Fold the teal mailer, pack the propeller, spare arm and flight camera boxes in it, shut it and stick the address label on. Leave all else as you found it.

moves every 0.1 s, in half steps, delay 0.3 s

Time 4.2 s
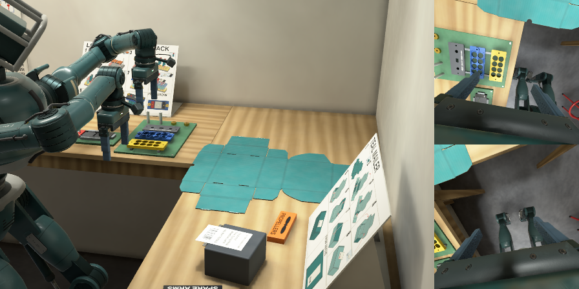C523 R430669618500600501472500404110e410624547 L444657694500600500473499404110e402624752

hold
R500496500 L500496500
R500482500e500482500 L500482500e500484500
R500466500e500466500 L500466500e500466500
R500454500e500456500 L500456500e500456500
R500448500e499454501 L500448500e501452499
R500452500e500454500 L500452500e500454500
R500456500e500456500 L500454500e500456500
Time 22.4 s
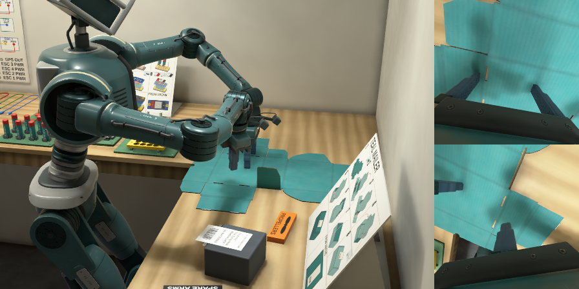C523 R511687626497599511547511412000e492630549 L530702679501600500479500402110e482614724

R445508529493462495500
R446510530493464495500
R448512535494464497500
R449514542494464497500
R448518553496462498500e504498567
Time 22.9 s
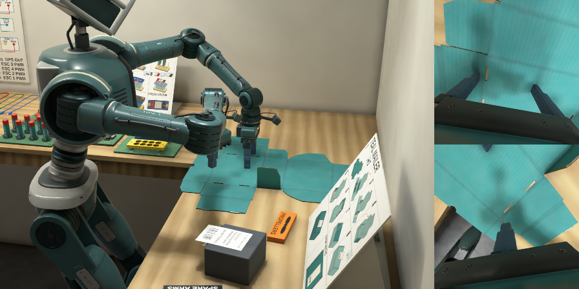C523 R495689634499600504574503433000e494631558 L530702679501600500479500402110e482614724

R448522564497462500500
R449526574497462500500
R451528577500464500500
R460524566501472501500
R473516547501480501500
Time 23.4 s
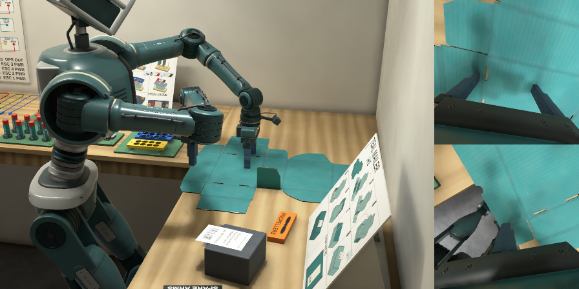C523 R481694650500600499593500464000e494632577 L530702679501600500479500402110e482614724

R489508524500488500500
hold
R503502500
hold
hold
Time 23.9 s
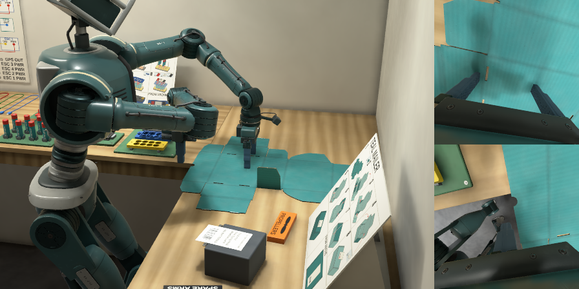C523 R474697661500600499598499480000e492634588 L530702679501600500479500402110e482614724

hold
hold
R504500499
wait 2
R504502502
hold
R504512499
R507528499 L496530498
R509536498 L494530500
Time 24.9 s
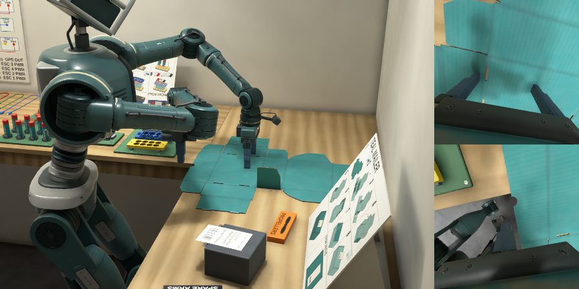C523 R474697661500600499598500480000e492634588 L530702679501600500479500402110e482614724

R509534498
R507526499 L493530501
R506518500
R508510500
R513504499
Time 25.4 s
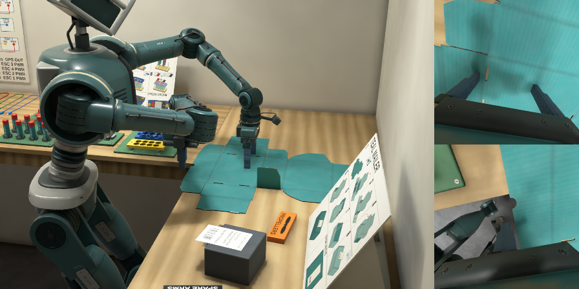C523 R475704660500600499598500480000e491638588 L530702679501600500479500402110e481613724

R517502498
R520502498
R516498499
R516494499
R516490499500502492500
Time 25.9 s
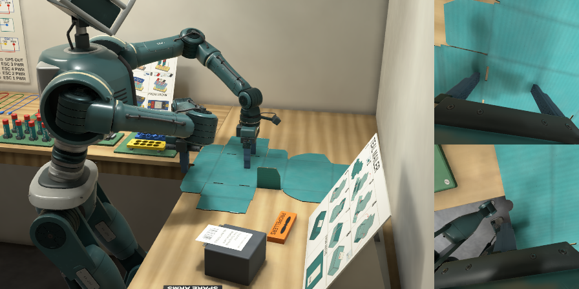C523 R477705659500600499598500480000e491638587 L530702679501600500479500402110e481613724

R516488499498502480500
R516486499494500470500
R514484501493500466500e499460531
R516480499492500464500e496460537
R521476497492500464500
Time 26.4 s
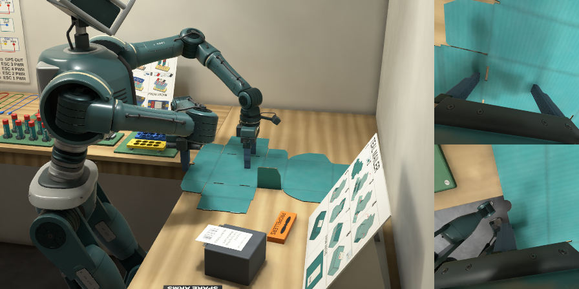C523 R478703659511599498597489480000e491635589 L531702679501600500479500402110e481613724

R531472496492500464500
R543470493493500466500
R557470491494502470500
R571476489497502479500
R577486486498500489500
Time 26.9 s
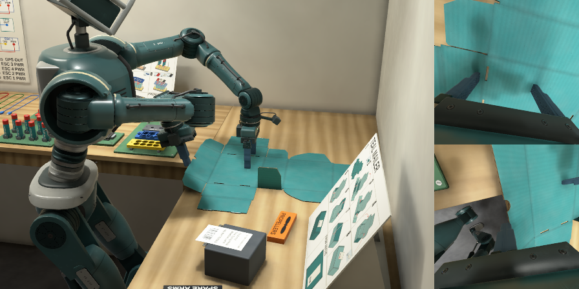C523 R481697658537592492591462482000e490626597 L531702679502600500480500402110e481613724

R573492485
R569502486
R569518486
R557528488499502499500
R540530490e502506493
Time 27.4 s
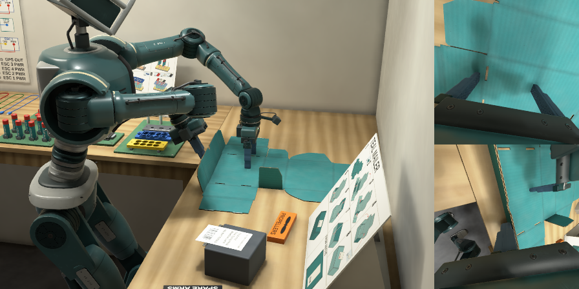C523 R496691656548587490585451482000e492622592 L531702679502600500480500402110e481613724

R524524494
hold
hold
hold
R492496500499498501500
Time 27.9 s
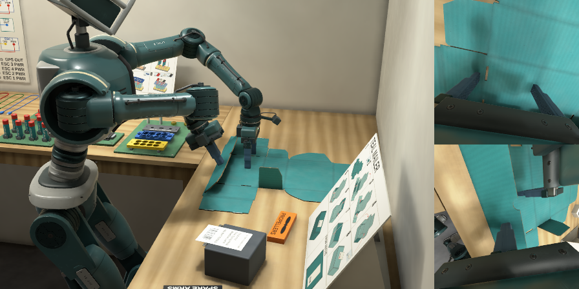C523 R507695653549586490585450482000e493623590 L531702679502600500480500402110e481613724

R474484502
R450482505
R433490507501500501500
R431504498507502507500
R440514485512504513500
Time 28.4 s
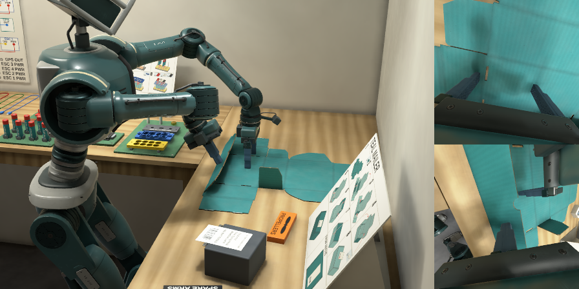C523 R502693654549586490585450483000e492622591 L531702679502600500480500402110e481613724

R459514467519508518500
R475508455523512522500e516510420
R485504451524512524500
R485504451524512524500
R484506450524512524500
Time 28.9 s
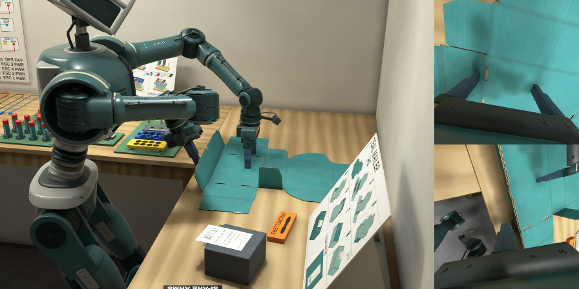C523 R487694649540591498588461474000e494625581 L531702679502600500480500402110e481613724

R485504451524512524500
R485502451524510524500
R485502451524510524500
R487502450524512524500
R492502453522512521500
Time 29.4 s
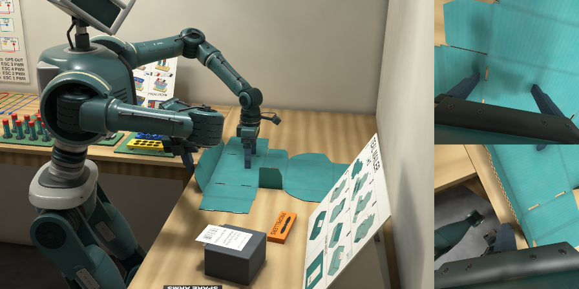C523 R481695634518596519590491457000e493630553 L531702679502600500480500402110e481613724

R521498467514506512500e469498434
R552494482e487480468
R566488489501500501500
R566484489
R566482501
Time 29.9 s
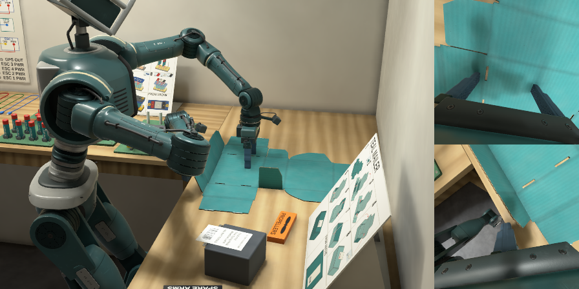C523 R482694624507594534586511451000e485631531 L531702679502600500480500402110e481613724

R563482518
R558484536
R548488546
R536494557
R521500562
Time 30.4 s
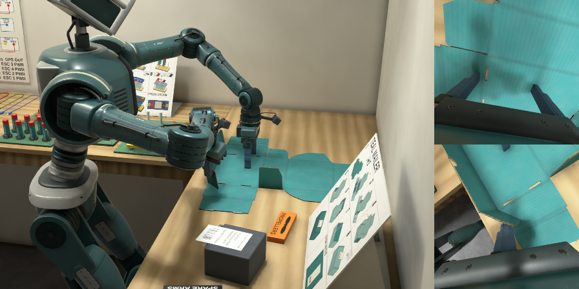C523 R499690625506594534586512451000e487628534 L531702679502600500480500402110e481613724

R506504565e521500565
R490510563e517500560
R476514554
R466516542
R473512524
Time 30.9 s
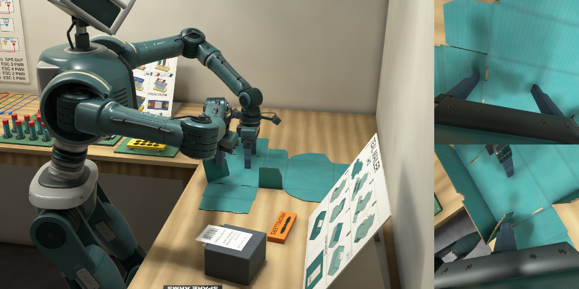C523 R504689641506594533586512451000e493628550 L531702679502600500480500402110e481613724

R481510512
hold
R499504501
hold
hold
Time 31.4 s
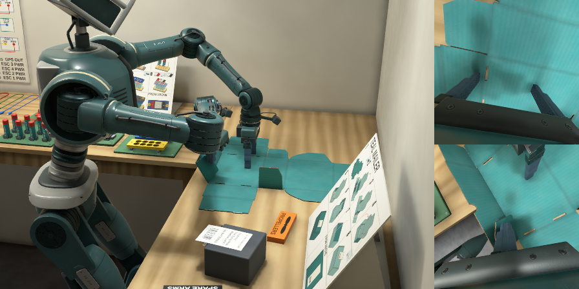C523 R498692648507594534586511451000e494630556 L531702679502600500480500402110e481613724

hold
hold
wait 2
R506490489
R510480472
R511474449
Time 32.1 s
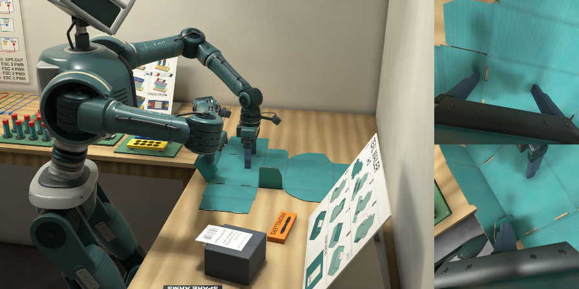C523 R497692648507594534586512451000e494630556 L531702679502600500480500402110e481613724

R510474431499500501510 L491530502501502504493
R502468425499500501507 L491520502
R494462432499502501515 L493510504500502503480
R498458456494510503500e489464470 L496490504501500501500
R505458482488520505516 L500470503500498500480
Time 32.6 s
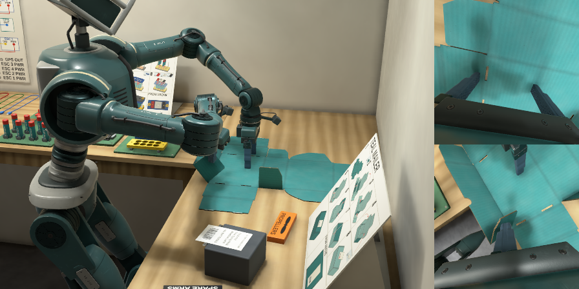C523 R499685636507594533586512451006e490626541 L531702679501600500480500402105e482613724

R511472498486528508500 L507456505
R515488505484530509509 L509460510500498500481
R518498508483532511500 L513468518
R518504511484532509509 L519474523500500500481
R517506509486532508500 L521482529
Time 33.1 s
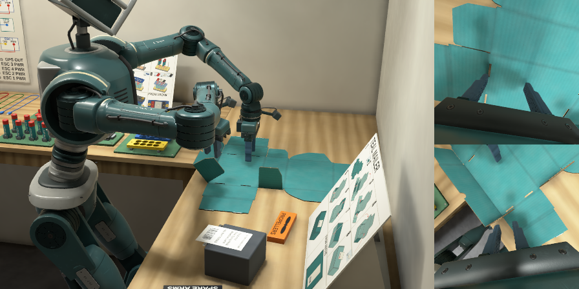C523 R500676628507597525576510436029e491618541 L531696680500600500480500402071e480610726

R517506509486532508509 L524486535500500500481
R518508511487532509500 L525490539
R518510511488534508509 L527492541500500500481e500496500
R519512509490534507500 L532494544e503500497
R521512508493536504509 L540496550500500500483
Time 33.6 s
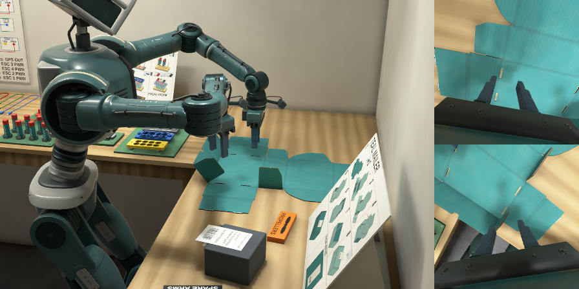C523 R505676631504600508553505415051e494616553 L536690688500600500481500402034e478609728

R521514511496536504500 L548508562
R522516509497536503508 L558516569503500500490
R524518508499536501500 L553514560
R524520508500536500511e502506517 L541512544
R522524509500536500500e502508517 L522508524
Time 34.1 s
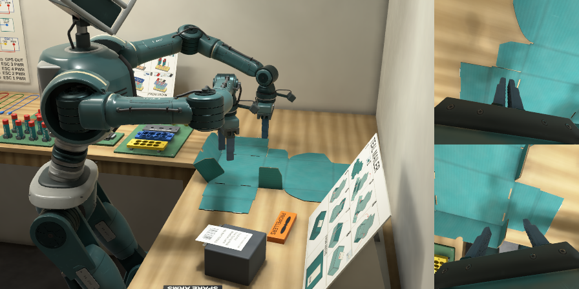C523 R510679633500600500522500402073e495618560 L547689702500600499481499402001e481613726

R522530509500534500515e501514516
R518548508501528499500e501522513
R514564503501522499513
R508572503500512500500
R503574503
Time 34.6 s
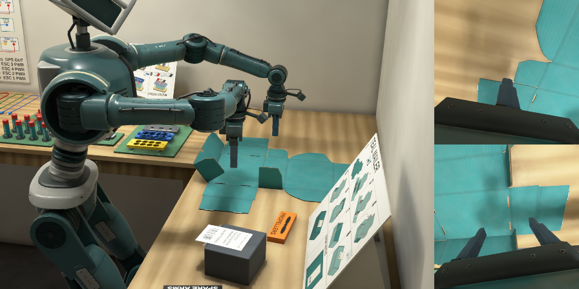C523 R516686636500600500489500401100e496621565 L554691710500600500481500402000e483617722

R500560500 L500500500
R500544500
R500528500
R500530500
R500532500
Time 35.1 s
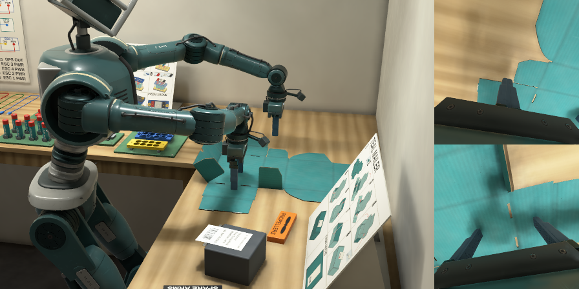C523 R518704636500600499481499402109e495630567 L554691710500600500481500402000e483617722

hold
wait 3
L507504502
L507506502
hold
hold
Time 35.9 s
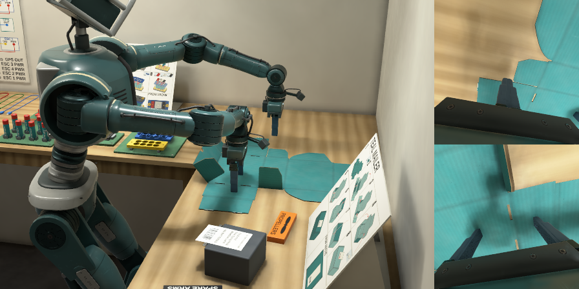C523 R518704636500600499481499402110e495631568 L554691710500600501481501402000e483618722

hold
R500532503 L501524499e502502496
R501532504 L499544496
R503532506 L500556494
R504534507 L502554496
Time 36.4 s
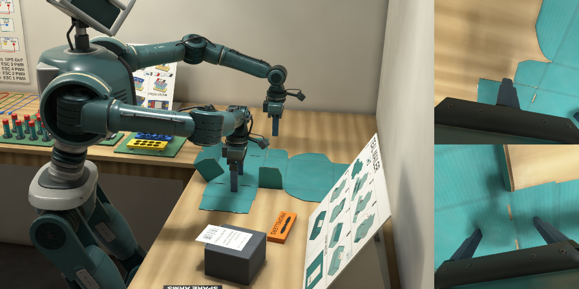C523 R518704636500600499481499402110e495630568 L554693710500600500481501402000e483618721

L503540497
L503524497
L503512494
L502512490
L502512485
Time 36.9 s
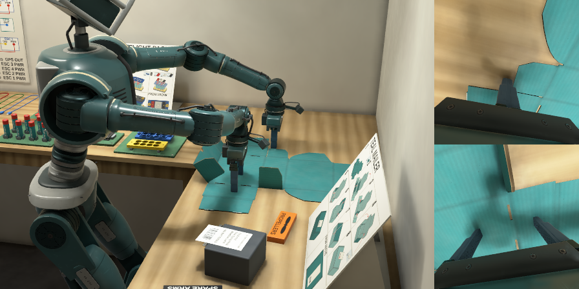C523 R518704636500600499481499402110e495630569 L553703708501600501481501402000e484623720

L501512480
L501508483
L500504489494500503500
L502498487484500504500
L501490486476500506500
